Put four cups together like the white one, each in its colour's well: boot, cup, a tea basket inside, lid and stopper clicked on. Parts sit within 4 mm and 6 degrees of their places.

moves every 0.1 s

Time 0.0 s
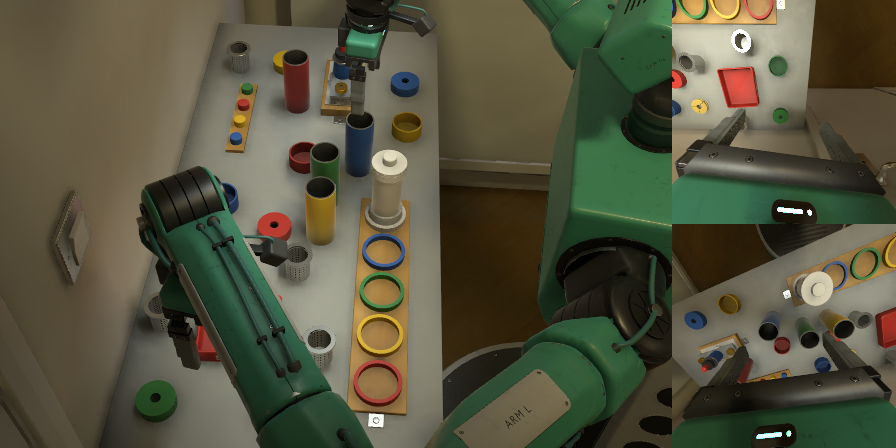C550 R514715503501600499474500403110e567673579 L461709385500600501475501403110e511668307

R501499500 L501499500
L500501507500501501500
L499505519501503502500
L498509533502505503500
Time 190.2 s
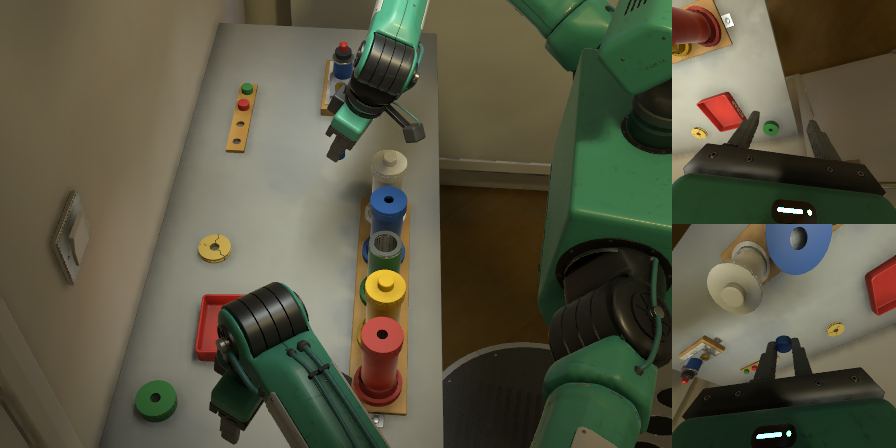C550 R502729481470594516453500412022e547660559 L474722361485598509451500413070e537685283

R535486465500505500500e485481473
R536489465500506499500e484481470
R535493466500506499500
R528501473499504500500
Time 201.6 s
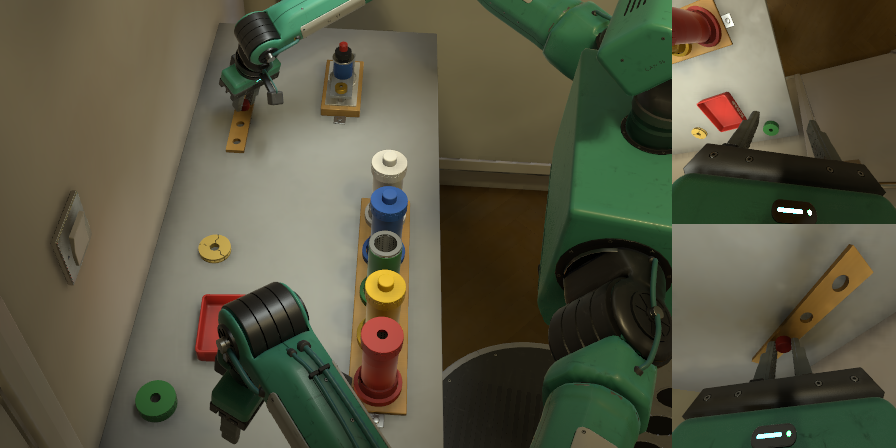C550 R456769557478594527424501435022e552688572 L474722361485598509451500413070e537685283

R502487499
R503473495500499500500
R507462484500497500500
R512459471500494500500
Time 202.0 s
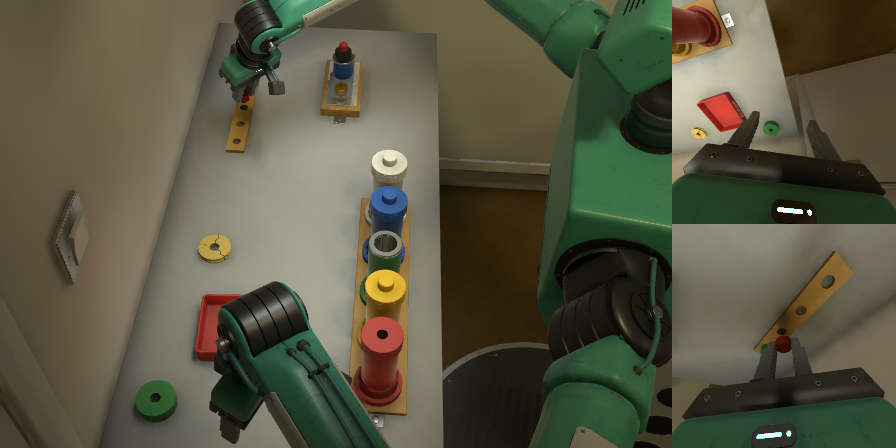C550 R457759553477594526426500433023e553684572 L474722362485598508451500413070e537685283

R515464462500492500500
R517471457500491500500
R518476453499490499500e498484495
R519479451499490499500e496483493
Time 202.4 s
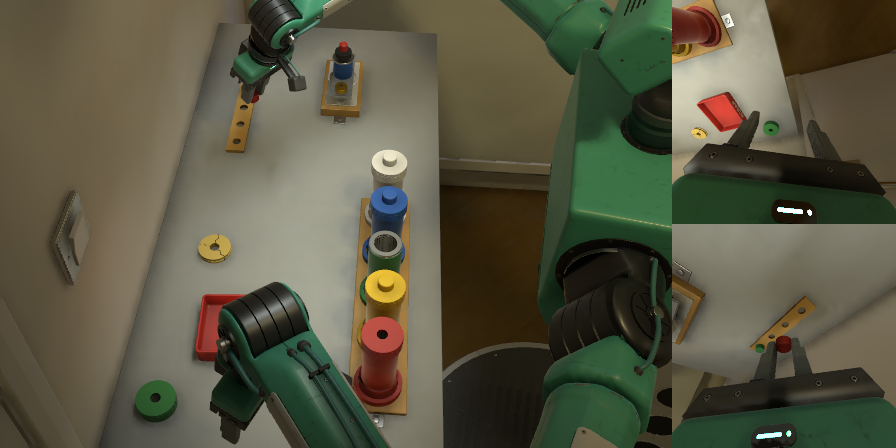C550 R464746535474594522435500424022e555676572 L474722361485598509451500413070e537685283

R520482451500490500500
R520484451500489500500
R519485450500489500500
R520486449499489500500
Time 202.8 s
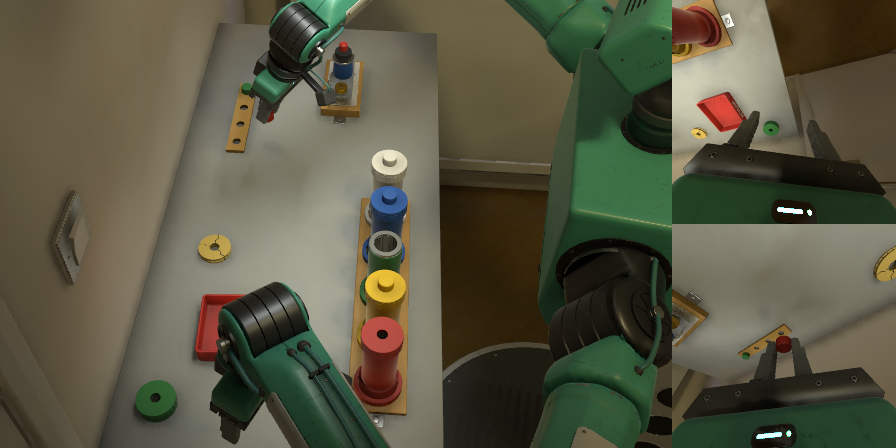C550 R472739513471594518448500414022e552671568 L474722361485598509451500413070e537685283

R520487449499489500500
R520488450500489499500
R520489450500489499500e483488480
R520489449499489500500e483488478
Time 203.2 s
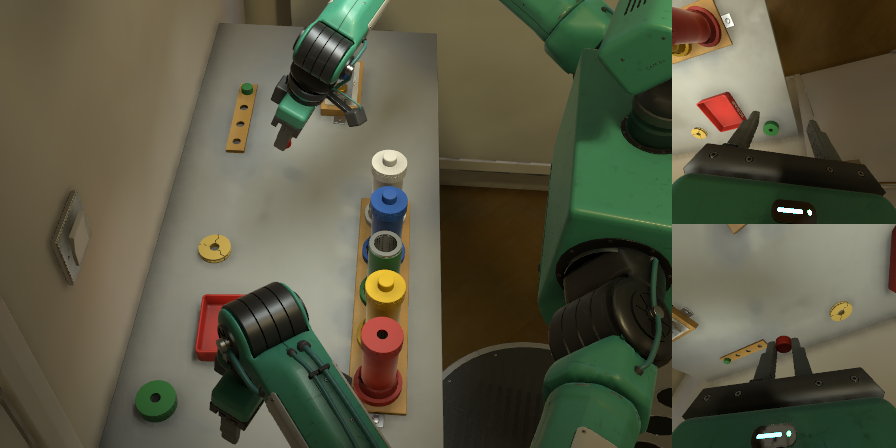C550 R481733490469594513464500407022e546666561 L474722361485598509451500413070e537685283

R521490449499489500500e482490476
R521491449500489500500e481491474
R520491450500489500500e481491471
R520491450499489500500e482491470
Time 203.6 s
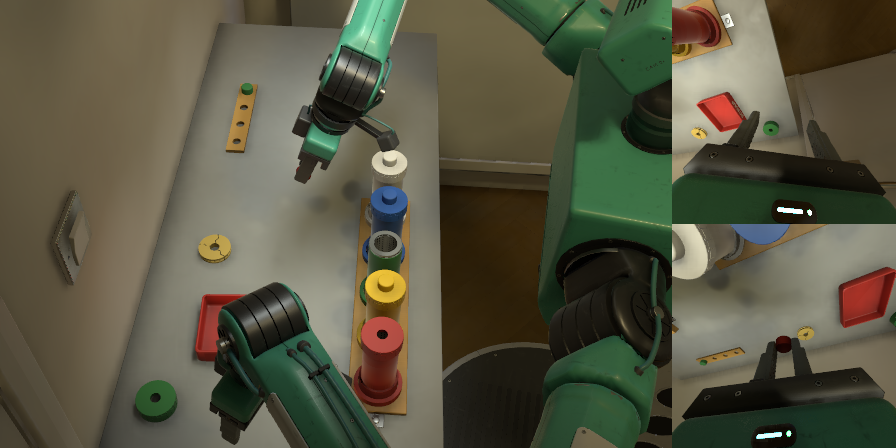C550 R488730470467594508478500403022e538661549 L474722361485598509451500413070e537685283

R520491449499490500500
R521491449500489500500
R521492449500489500500
R521493449499489500500
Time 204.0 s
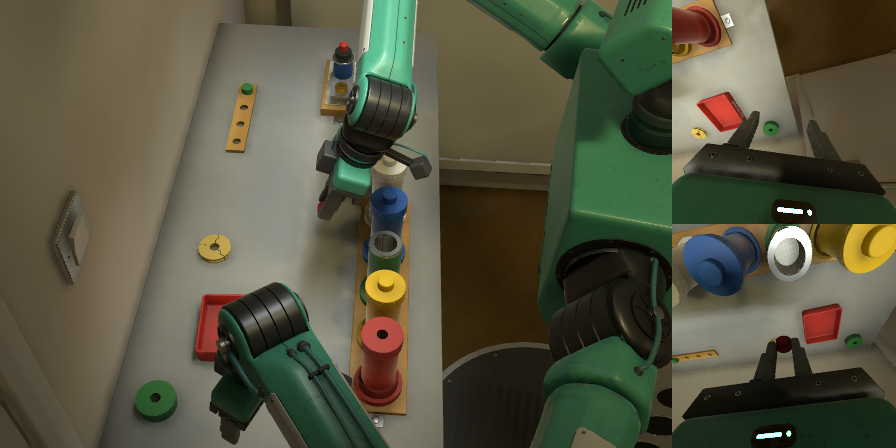C550 R497726447466594502494500400022e530657534 L474722361485598509451500413070e537685283

R521494449499489500500
R521494449499489500500
R521494449500489500500
R521496449500489500500e491495455
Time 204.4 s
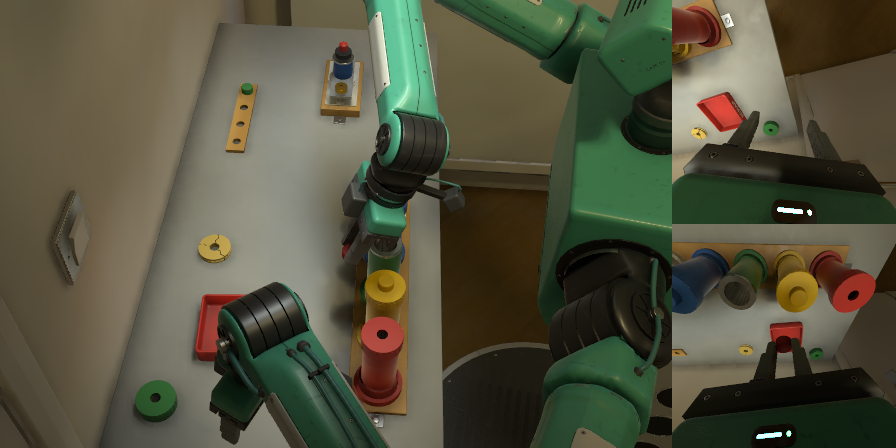C550 R506724424466594496511500401022e525655515 L474722361485598509451500413070e537685283

R521499449499489500500
R521502451499489500500
R517506461499491500500
R512510473499494500500
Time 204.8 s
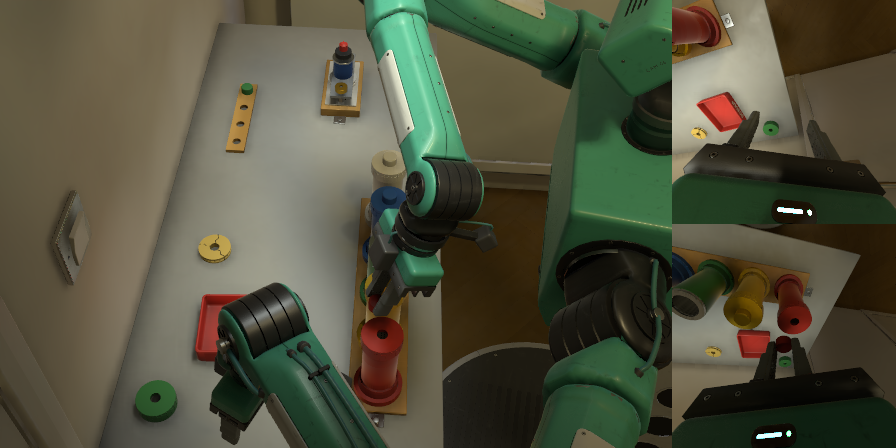C550 R515724402468594491527500404022e522655496 L474722361485598509451500413070e537685284

R506510487
R503508497500499501500
R502504500
hold
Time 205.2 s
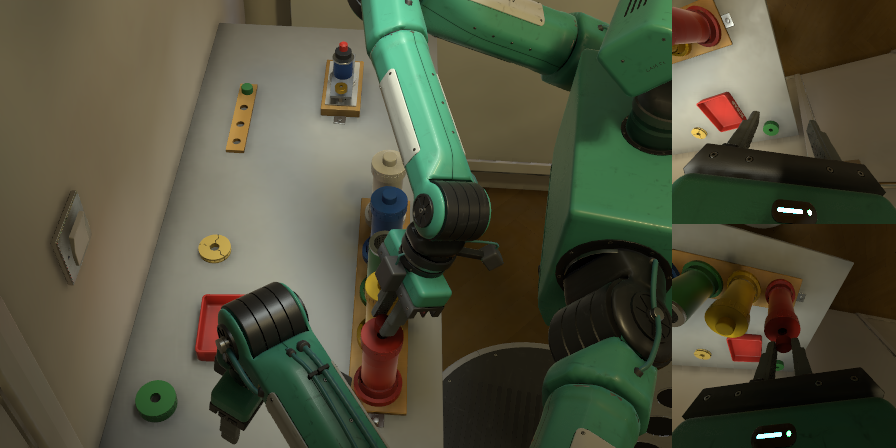C550 R517728397467594489530500405022e521657492 L474722361485598509451500413070e537684284

hold
hold
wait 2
R501499502
hold
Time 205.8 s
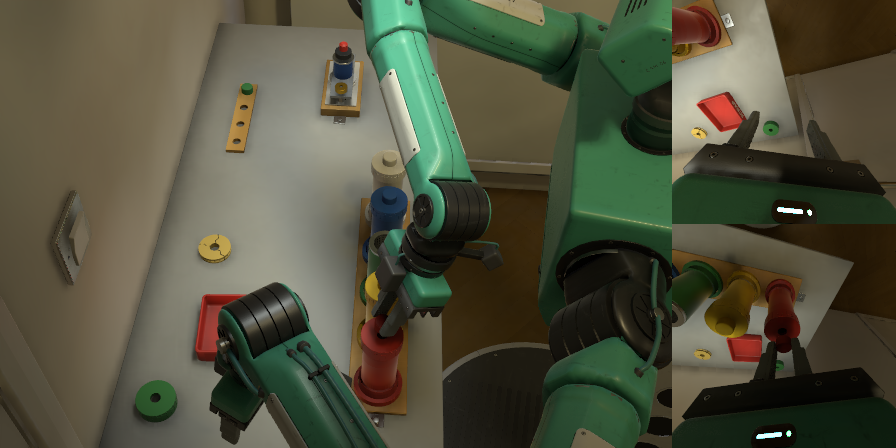C550 R517728397467594489530500405022e521657492 L474722361485598509451500413070e537685284

R501500502
hold
hold
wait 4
R502504500
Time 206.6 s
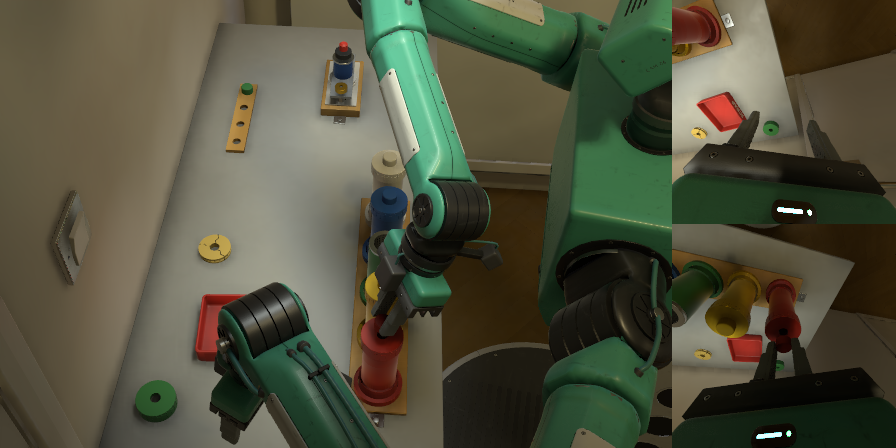C550 R517728397468594489530500405022e521657493 L474722361485598509451500413070e537685284

R502508500499499500500
R501509500
R501507501
R502504501
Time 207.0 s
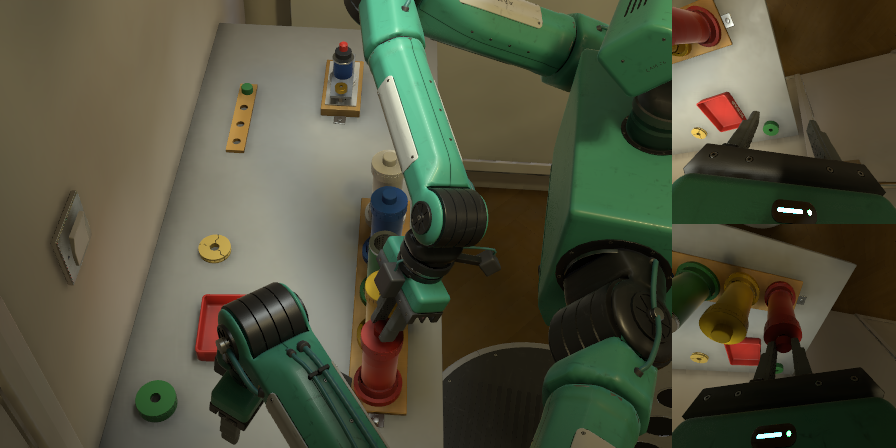C550 R517732397468594488531499405022e520659492 L474722361485598509451500413070e537685284

R501503501
hold
hold
R501504500
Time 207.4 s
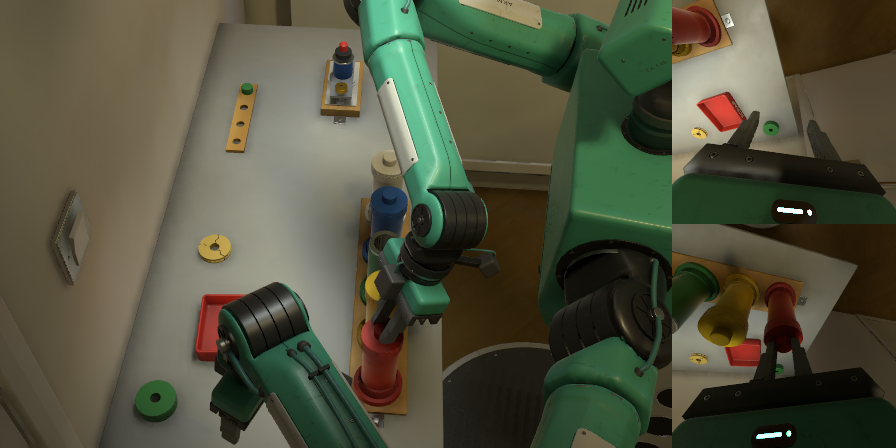C550 R517733397468594488531499405022e520659492 L474722361485598509451500413070e537685284

R500508500
R500510500
R499512500
R499513500
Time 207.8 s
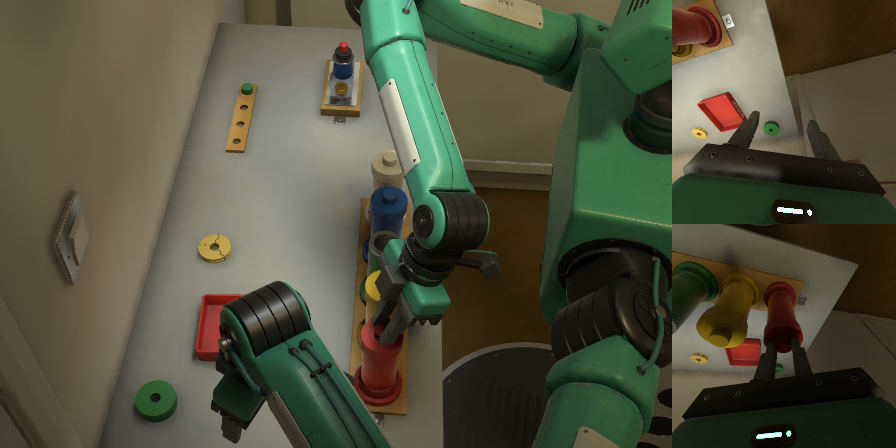C550 R517734397467593488531499405022e520660492 L474721362485598509451500413070e537684284

R499510500
R501503501
R502495501
R502487501
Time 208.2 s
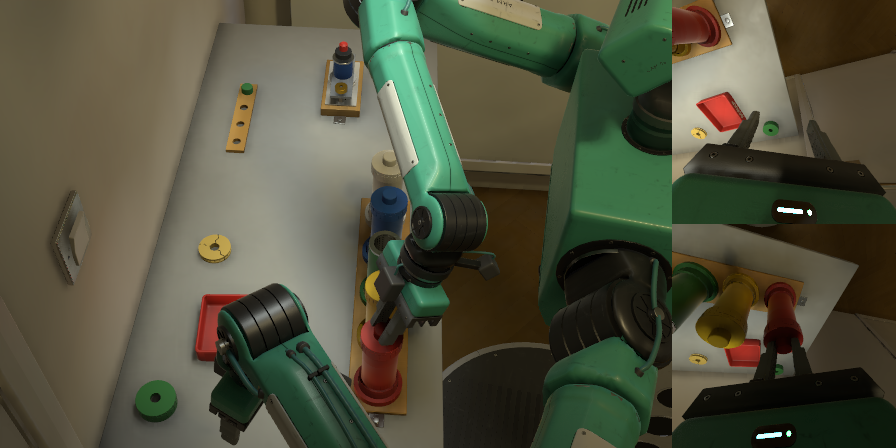C550 R517734397468594488531499405022e520660492 L474722361485598509451500413070e537685284

R502482501
R502486501
R502492501
hold
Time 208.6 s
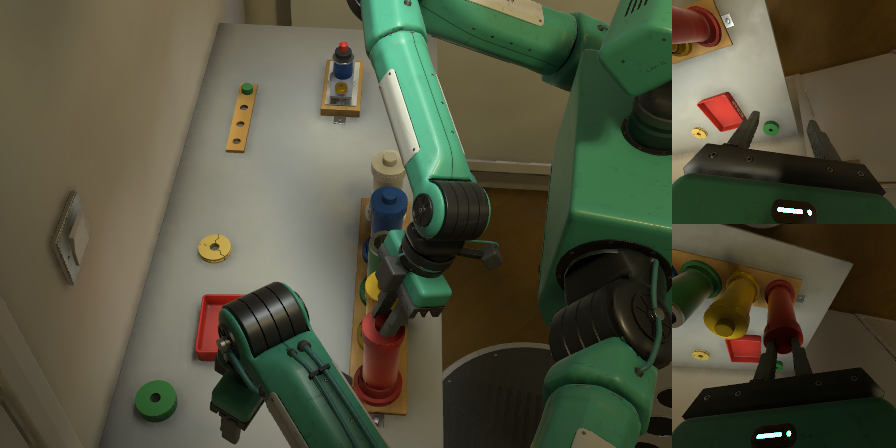C550 R517728397468594488531499405022e521657493 L474721361485598509451500413070e537685284

hold
R501499501
hold
R501500501
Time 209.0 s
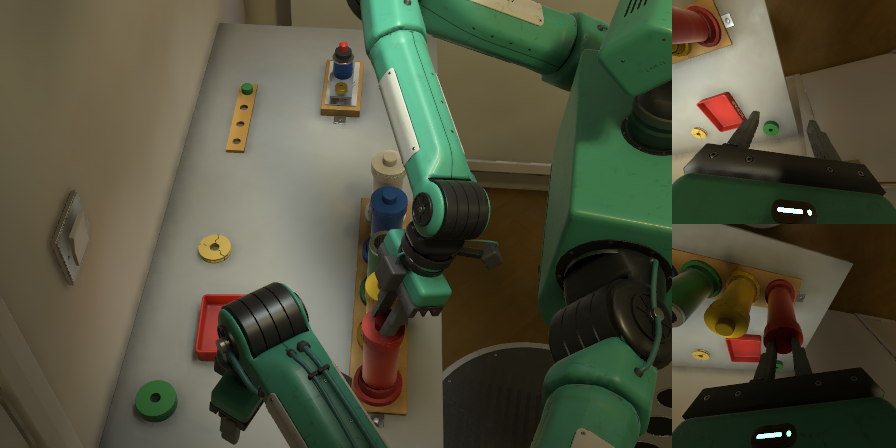C550 R517728397468594488531499405022e521657493 L474722361485598509451500413070e537685284

R502507501
R502513500
R501513500
R501509501
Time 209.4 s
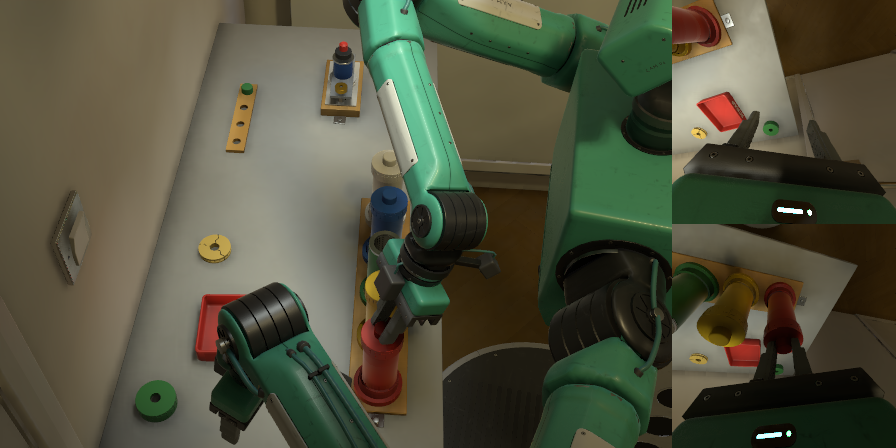C550 R517734397468594488531499405022e520660492 L474722361485598509451500413070e537685284

hold
hold
hold
R501501501500500500513
hold
